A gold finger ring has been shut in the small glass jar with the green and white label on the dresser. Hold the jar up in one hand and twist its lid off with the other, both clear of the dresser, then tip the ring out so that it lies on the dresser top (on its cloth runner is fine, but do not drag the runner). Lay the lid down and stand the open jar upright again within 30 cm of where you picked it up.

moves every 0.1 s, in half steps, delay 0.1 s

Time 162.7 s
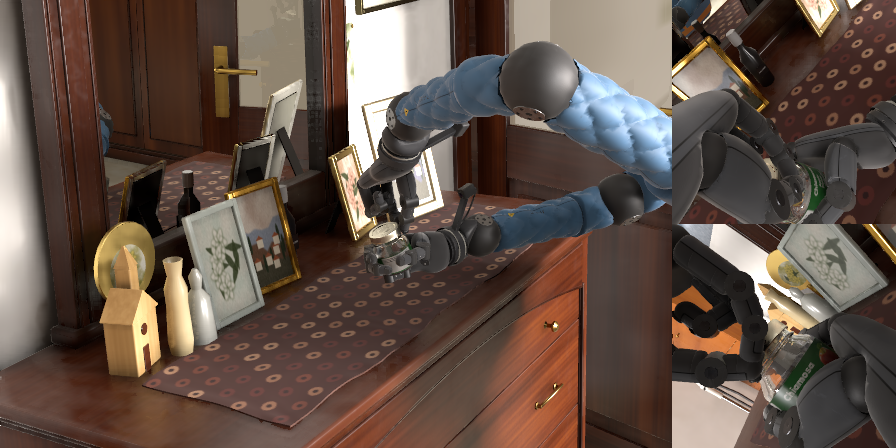C517 R515646657474496404404510526017t519534619i526577623m506557618r486543557e622647729 L519634666512599502557495418000t521462619i524454615m506455564r486457556e561563579

L504468502t499510504i502480509r500501506
Ri499482498m500495498 L494462497t499518504i502473508m500500506r500502507
L489460493t499523503i503473505m500500506r500500506
L489468493t499522501i502478501r500501504
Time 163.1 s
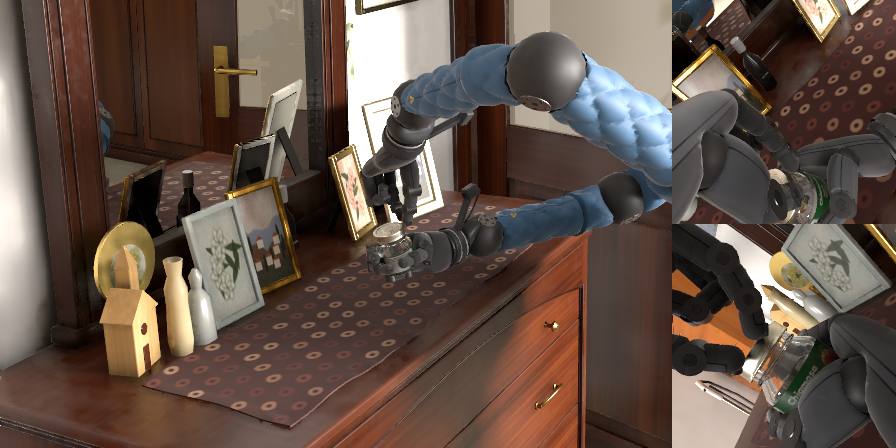C517 R516646656473496404404508527017t516533619i526575622m506558618r486543557e622646730 L519629666512599502557495418007t518470623i525437624m506456570r487459563e562560579

Rt508535482 L491478493i501486500
L495488496
hold
Lt500502500
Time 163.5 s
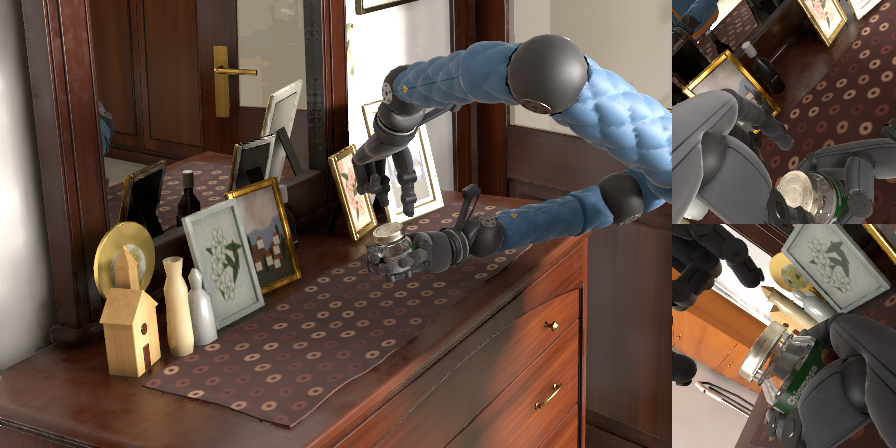C517 R516646656472496404404508527017t517533619i526576622m506558618r486543557e622646730 L517624665512599502557495418039t517491624i527416625m506456575r487460567e563561577

hold
hold
Lt500502500i500496500m500500504r500500501
Rt508536482 Lt500508501i501490501m500495522r500501513
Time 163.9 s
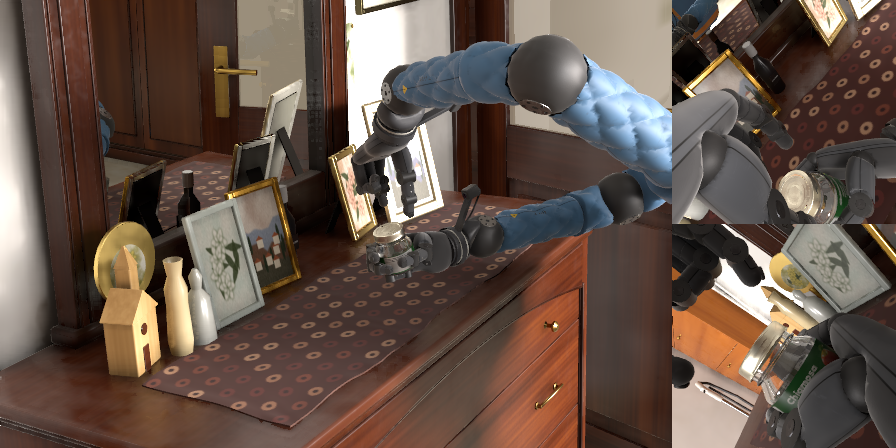C517 R516646656472496404404508527017t517533619i526576622m506558618r486543557e622647730 L516624665512599502557495418041t516493624i527415625m506456575r487460567e562561577

Lt500515499i501487500m500473542r500491537
Lt501517498i502483498m500448543r497455552
Lm500447527r495439541
Lm500461508r496448517
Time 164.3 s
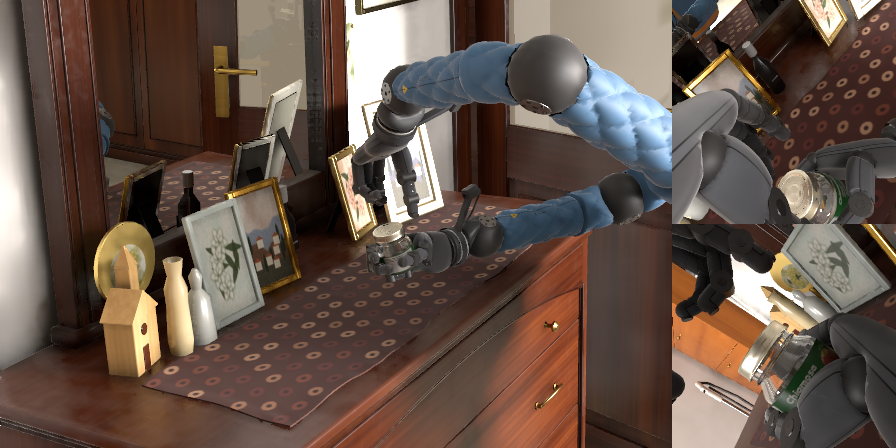C517 R516646656472496404404508527017t518533619i526576622m506557618r486543557e622647730 L517625665512599502557495418073t517506623i528401625m506433617r487451605e562561577

Lm500481500r497470500
Rt508536481 Lt500501500r499487498
hold
hold
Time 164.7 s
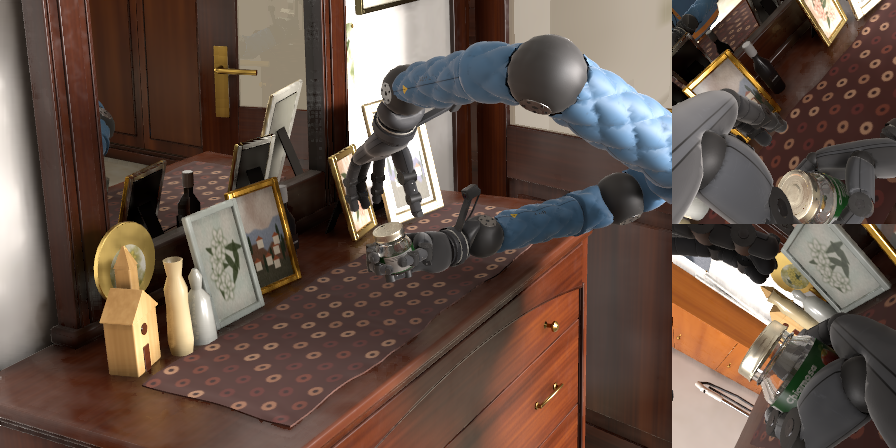C517 R516646656472496404404508527017t518533619i526576622m506557618r486543557e622647730 L517625665512599502557495418096t517513622i529394623m506395625r482398622e562561577

L502498499501500497500t500498501i500502501m500502500r500501500
L499502498504500495500t500493502i499507501m500507500r501507500
L498510497507500491500t500489501i499511501m500512500r501511500
L495514496506498487500t500490501i499511500m500512500r501510499
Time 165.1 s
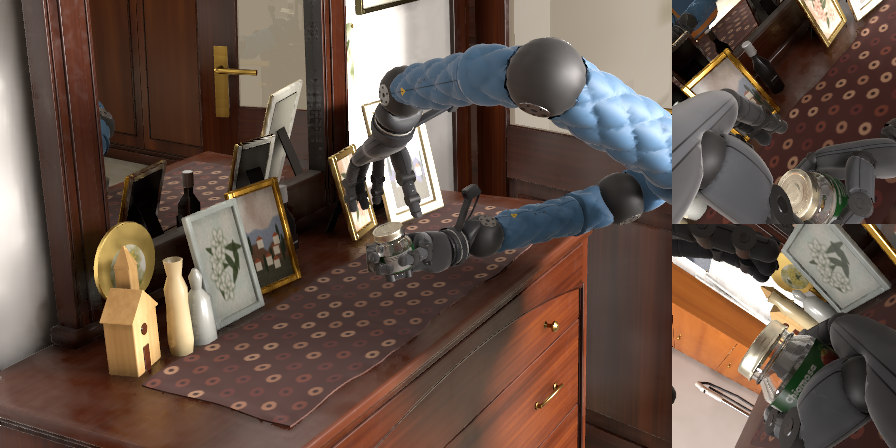C517 R516646656472496404404508527017t519533619i526576622m506557618r486543557e622647730 L516625665514599503557495418096t517511623i529397624m506396625r482396622e562562577

L497518495508498486500t500488500i499508499m500512500r501510499
L500518496508500486500t499493500i499508499m500505500r501510500
L501518497507500491500t499495500i500505500m500505500r501506500
L504518500t500499500i500501500m500501500r500504500
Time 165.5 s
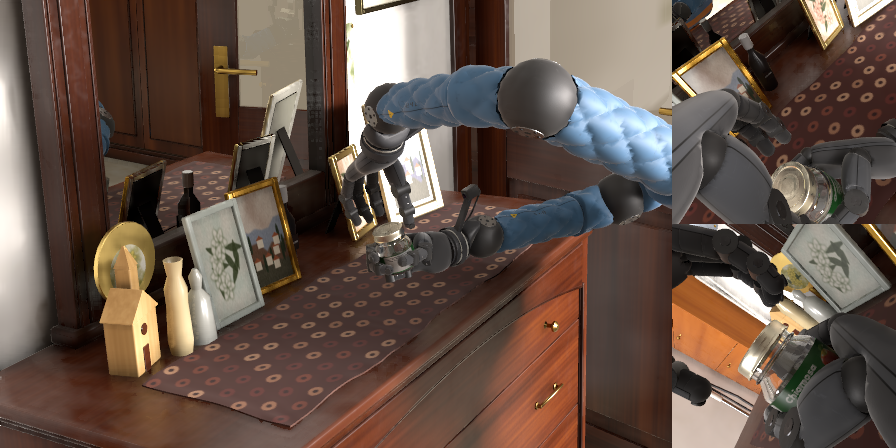C517 R516646656472496404404508527017t519533619i526576622m506557618r486543557e622646730 L515629664524597509557494418071t517497624i528410625m506410625r484410621e559568575

L507516500t501485500i500506500m500505500
L508512502t500498500i500502500m500502500
L505508501t500487500i499508500m500505500
L504504502t500505500i500498500m500501500
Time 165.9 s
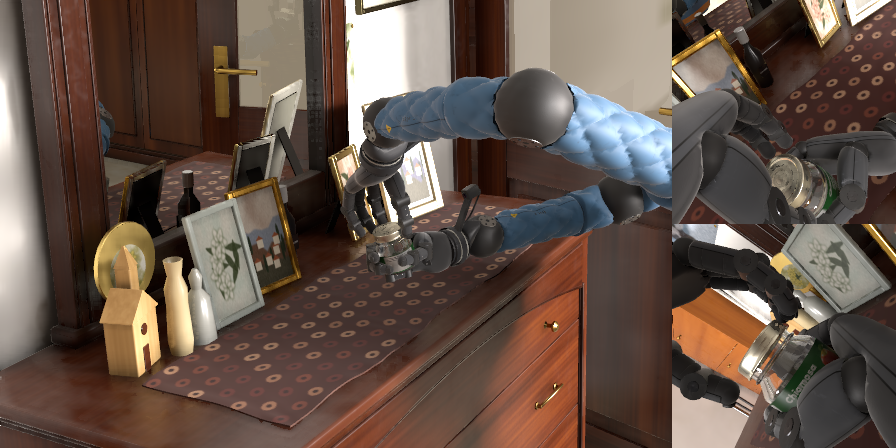C517 R516646656472496404404508527017t519533619i526576622m506557618r486543557e622646730 L516633664525596510557494418057t517488624i527416625m506414625r484414621e558570574

Lt500504500i500498500m500499500
Lm500498500
L504496500t500498500i500503500m500503500r500503500
Li500505500m500505500r500505500
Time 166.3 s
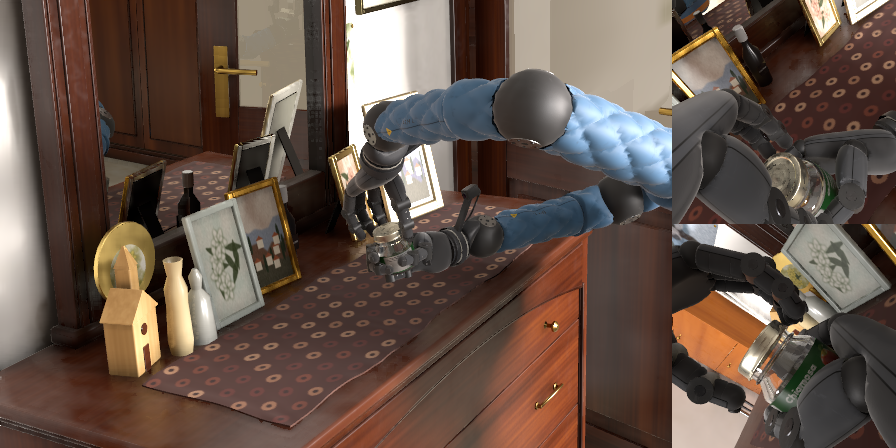C517 R516646656472496404404508527017t519533619i526576622m506557618r486543557e622647730 L516634664525596510557494418061t517492624i527414625m506414625r484414621e558570575

Lm500505500r500505500
Lt500496500i500505500m500505500r500505500
Li500505500m500505500r500505500
Rt508536481 Lt500497500i500505500m500501500r500505500
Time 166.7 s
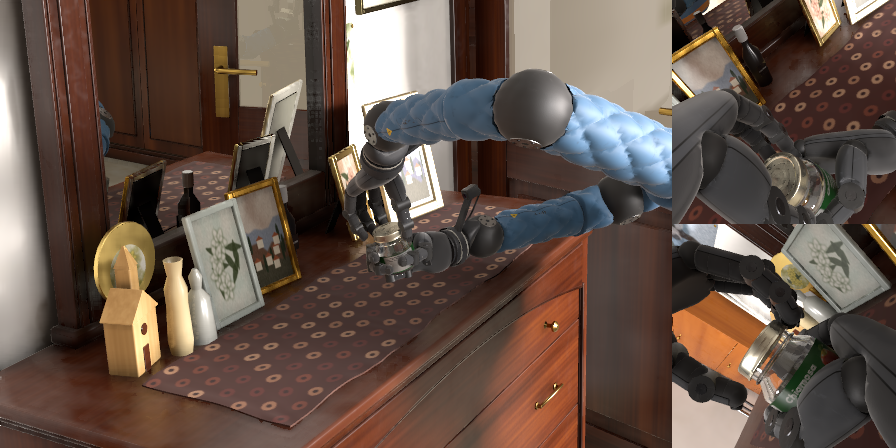C517 R516646656472496404404508527017t519533619i526576622m506557618r486543557e622647730 L516634664525596510557494418052t517488624i527420625m506419625r484419621e558570575

Lt500497500i500505500m500499500r500505500
Lt500496500i500505500r500505500
Lt500496500i500501500r500505500
Lt500495500r500505500
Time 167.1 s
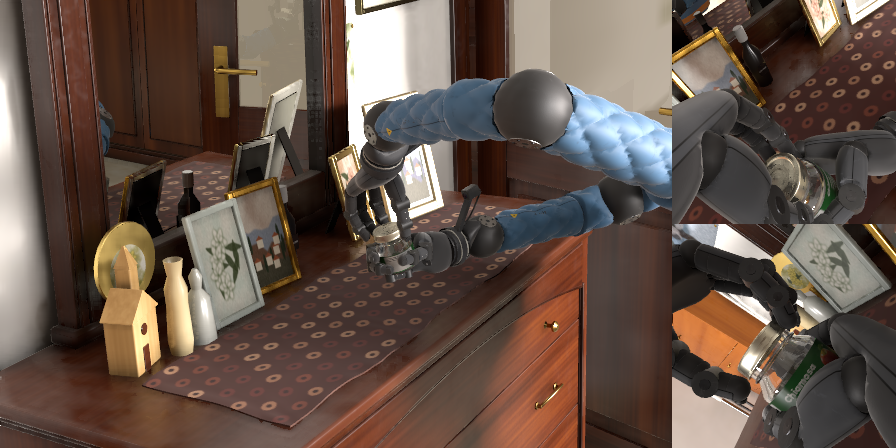C517 R516646656472496404404507527017t520533619i526576622m506557618r486543557e622646730 L516634664525596510557494418046t517484624i526425625m506419625r485425621e558570575

Lt500490498i499507499m500503499r500502500
Lt502469491i498520495m500510498
Lt505452479i497531490m500517496r500499500
Lt506449474i497534487m500519495
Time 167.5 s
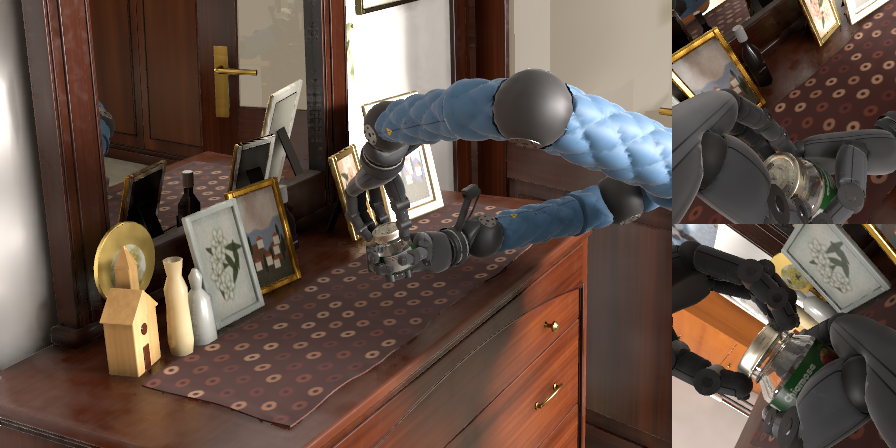C517 R516646656472496404404508528017t521533619i526576622m506557618r486543557e622646730 L516634664525596510557494418042t517480623i526425625m506419624r485429621e558570575

Lt506449474i497536487m500521494r501509498
Lm500522494
hold
Lr501509498
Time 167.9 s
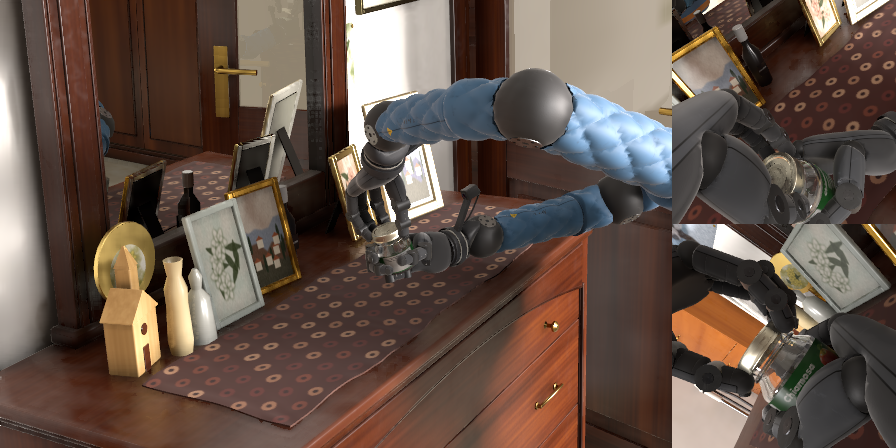C517 R516646656472496404404508528017t521533619i526576623m506557618r486543557e621646730 L516634664525596510557494418038t518477623i526426625m506420624r485429621e558570575

hold
hold
L500496500498494501500
L500498500496486500500
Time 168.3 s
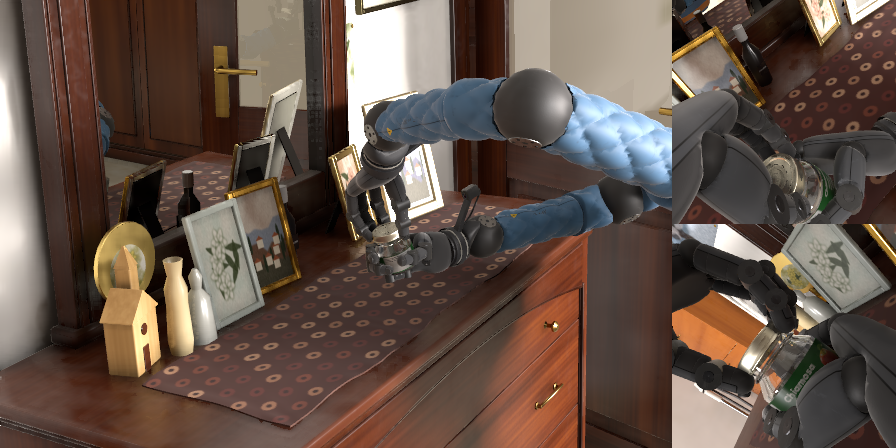C517 R516646656472497404404507528017t520533619i526576623m506557618r486543557e621646730 L516634664525596510557494418038t518478623i526427625m506421624r485430621e558570575

L500498500495480499500
L500498500495478499500
L499498498495478499500t507448473i497532488m500519495
L496498498493478500500
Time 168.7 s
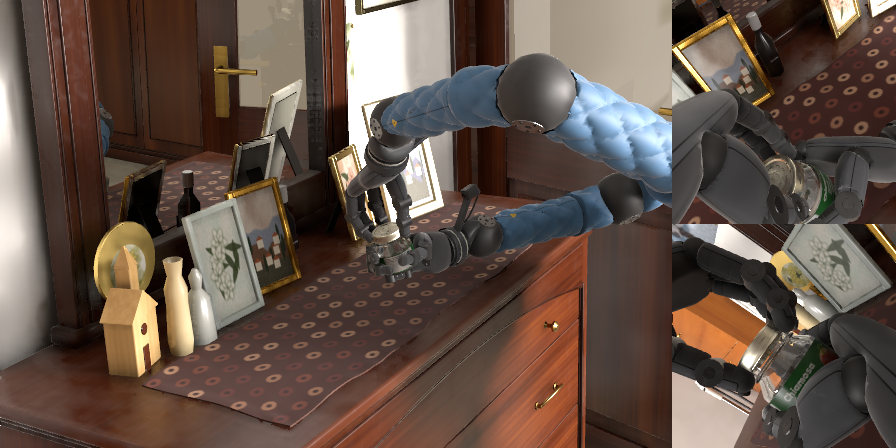C517 R516646656473497404404508527017t521533619i526576623m506557618r486543557e622646730 L516634664526596510567490426037t516479623i526429625m506421624r485430621e559565577

L496498498496484500500
Lt511447472i498529488
L497500495
hold
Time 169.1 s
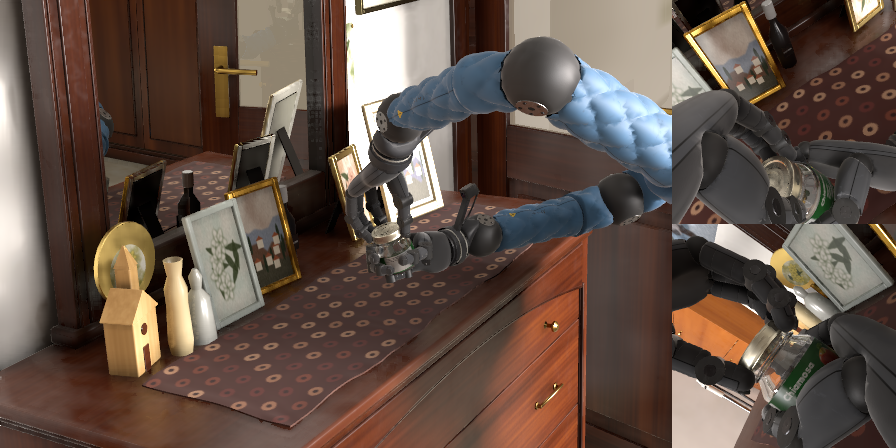C517 R516646656474497403404508526017t521533619i526576623m506556618r486543557e622647729 L516634665526596510573488433037t513480623i526431624m506421625r485428621e561562580

L497500495498496501500
L495500496496488500500
L495500496493478500500e501486518
L494498497493472500500e501488518
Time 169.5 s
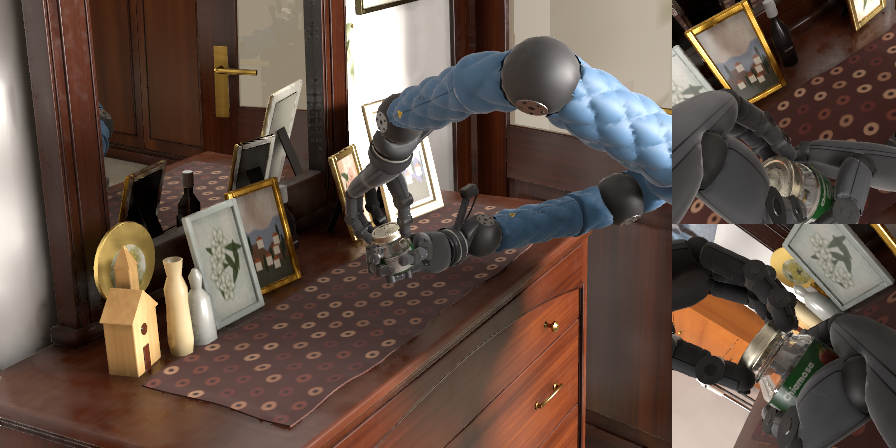C517 R516646655474497403404509525017t521533619i526576623m506556618r486543557e622647729 L516634665526596510575487435037t514480623i526431624m506421625r485428621e561561580

L494500497493470500500t513446472i498527489r501511497e501490521
L492502495490466499500e500488523
L492500495490466499500e501488525
L494502494493478500500t505453474i498519493m500520494r501515495e500492519
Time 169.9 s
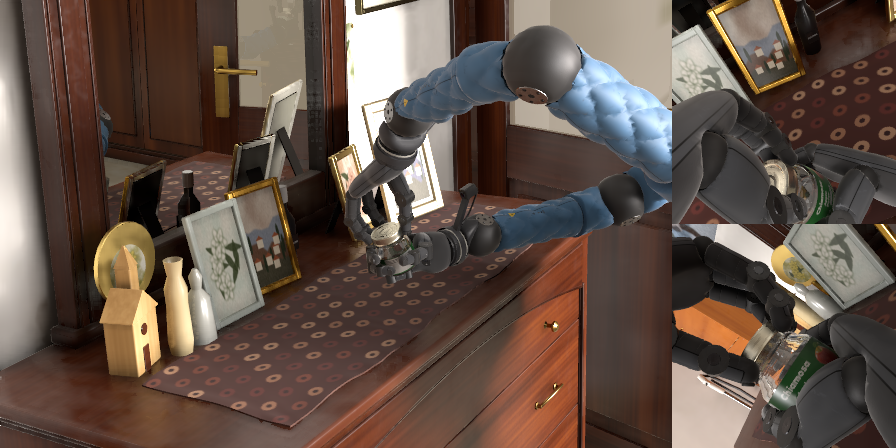C517 R516646655475497403403509524016t521534619i526576623m506556618r486543557e622647728 L515634665526596511586483451024t521472622i525440622m506424624r485427622e562558583

Rt505535481m500497499 L500502493t499471482i498522491m500516496r501508498e498500508
Li498525489m500514496
Li498529486m500514496r500505499
L505498492t502476483i497531485m500514495r500506499
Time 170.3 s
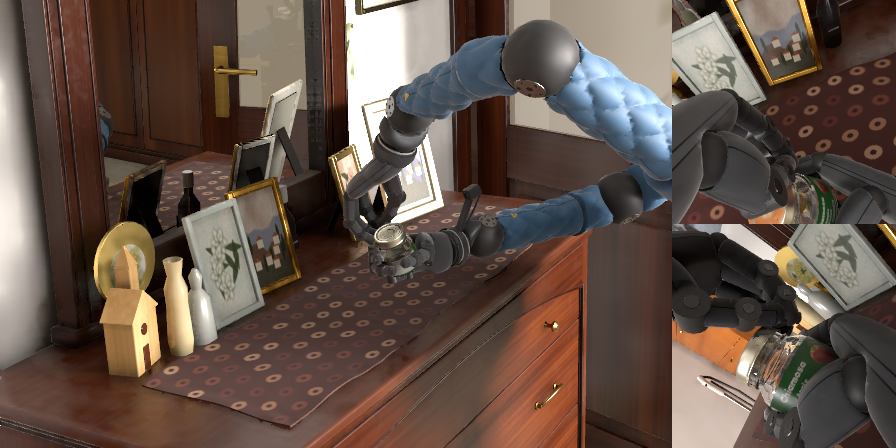C517 R517646654474498403404507526016t519533619i526575623m506556618r486543557e621646729 L514634665525596511590482459000t523446614i525440623m506436622r486435620e562557585

L501492497m500514495
L497484502t502476484e490510503
L493472500t500487492i498522490m500508496r500501499e490516494
L493462492t498506503i499509497m500503499r500500501e492516486
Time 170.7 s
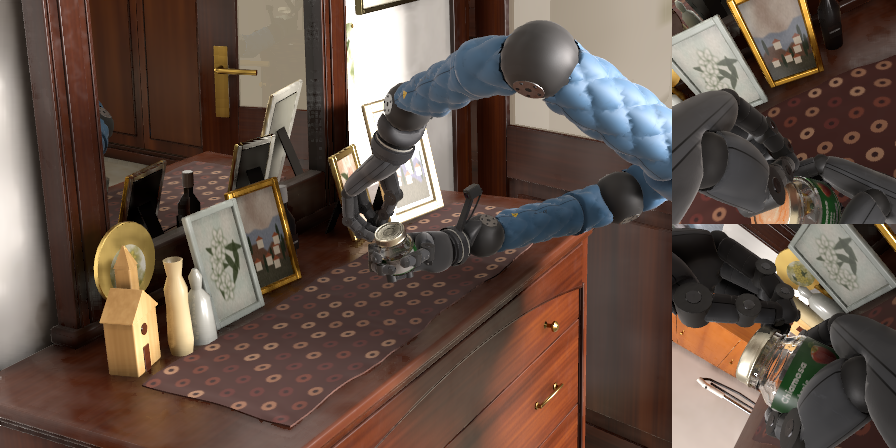C517 R517645654473497404404506526016t518533619i526575623m506557618r486543557e621646729 L513633666525596511590481460000t521446615i525441624m506439623r486438620e561558586

L500462481t496527508i501493500m500493501r499493502e499510479
L504466475t497533507i501485500m500484503r499487502e506504475
L506476475t497533506i502479501m500480503r499486501
L507484480t499526502i502479501m500481501r499485500
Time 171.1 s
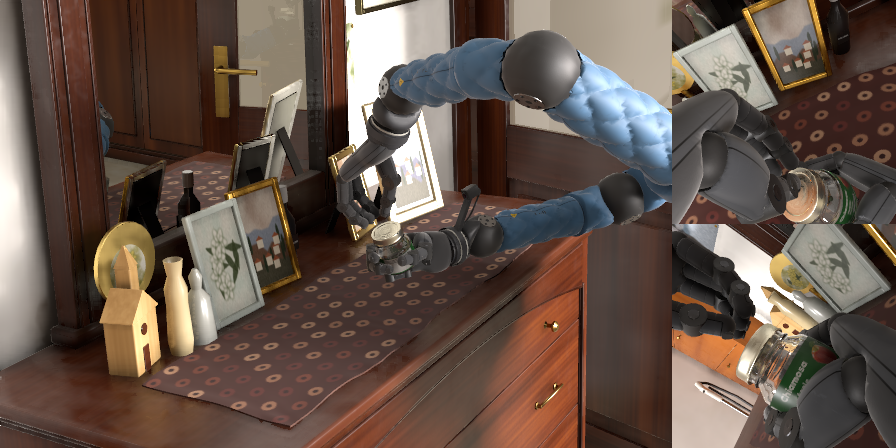C517 R516646656472497404404507528016t520533619i526576623m506557618r486543557e622647730 L512626662525596510590481460015t518466622i525436624m506434624r486433621e562560580

L505492488t500517500i501486500m500486500r499486500
hold
hold
hold
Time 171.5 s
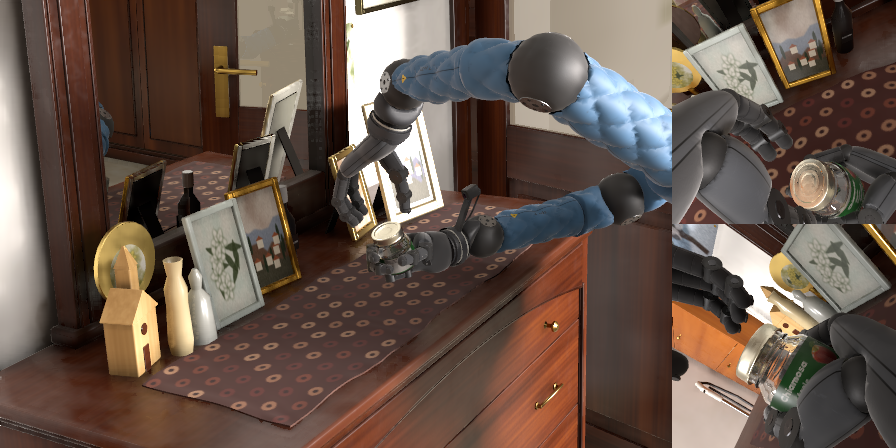C517 R516646656472496404404508527016t520534619i526576623m506557618r486543557e622647730 L512624659525596510590481460060t517491624i527415625m506415625r484415621e563560578

hold
Lt500502501i500497501m500499500r500501499
Lt500508501i501490501m500494501r501516495
Lt500515500i501487501m500486501r503539478
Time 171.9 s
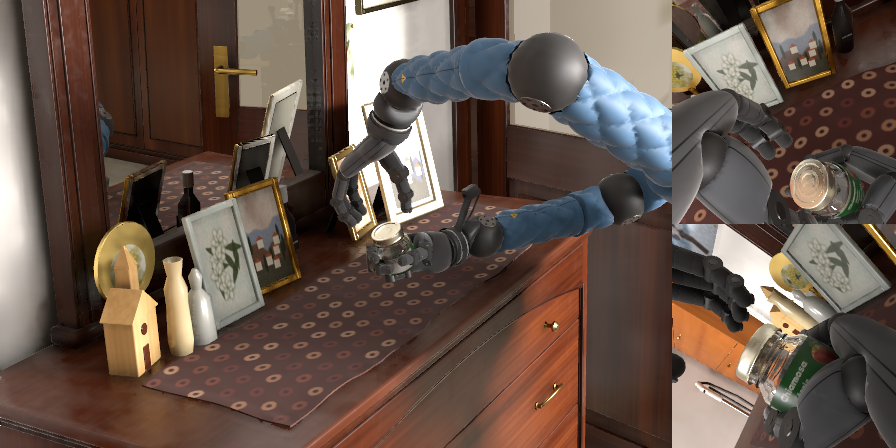C517 R516646656472496404404508527016t520534619i526576623m506557618r486543557e622647730 L512624659525596510590481460063t517493623i527413625m506414624r484414621e563560578

Lt500517498i502484498m500482500r503541460
Lm500485499r502529456
Lt500506498m500492499r500510470
hold
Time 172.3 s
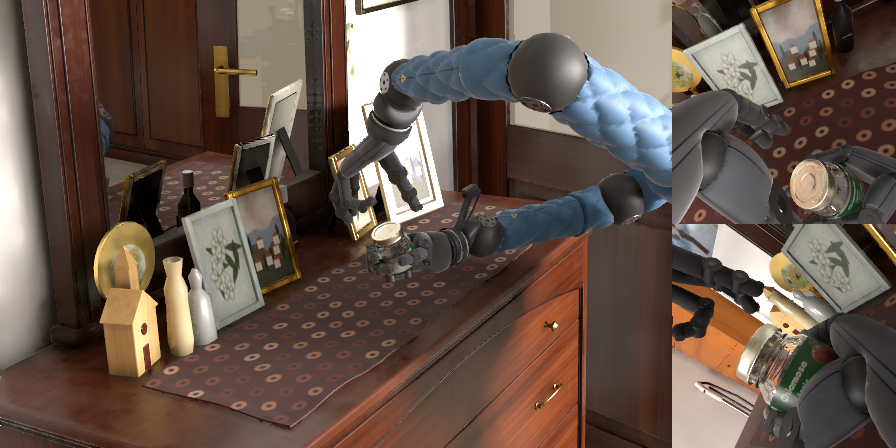C517 R516646656472496404404508527016t520534619i526576623m506557618r486543557e622647730 L512624659525596510590481460096t517510623i529396624m506396625r487458583e563560578

Lr500501494
Lr500500496
hold
hold
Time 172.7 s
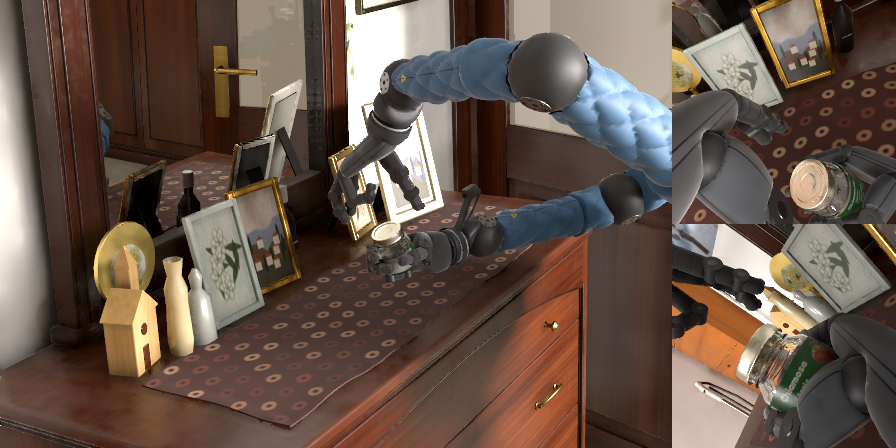C517 R516646656472496404404508527016t520534619i526576623m506557618r486543557e622647730 L512624659525596510590481460096t517513622i529394624m506393625r487461568e563560578

R504496500500498500500 L504496500504508502500t500488502i499505501m500505500
R504496500500496500500 L504496500508520505500t500482502i499511501m500511500
R504496500500494500500 L505498497512538509500t500483502i499512501m500512500
R505494501500492500500 L505498497519554512500t500489500i499509499m500512500
